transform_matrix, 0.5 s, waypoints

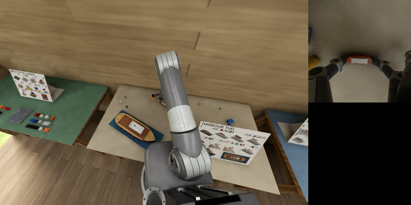R 611 -20 24, 0 0 -100, -72 -69 0, 66, tips 0 -46 176, 30 117 163, 0 43 178, -30 118 163. Base. Camera 12 148 926, 57 -7 -82, -12 -99 0
matrix: 0.691 -0.722 0.005 0.611 -0.722 -0.691 0.000 -0.020 0.004 -0.003 -1.000 0.024; gripper: 0.066; thumb: 0.000 -0.046 0.176; index: 0.030 0.117 0.163; middle: 0.000 0.043 0.178; ring: -0.030 0.118 0.163
base: 0.000 0.000 0.000

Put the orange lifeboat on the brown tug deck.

matrix: 0.691 -0.722 0.005 0.611 -0.722 -0.691 0.000 -0.021 0.004 -0.003 -1.000 0.048; gripper: 0.052; thumb: 0.000 -0.033 0.174; index: 0.030 0.102 0.173; middle: 0.000 0.024 0.175; ring: -0.030 0.102 0.173
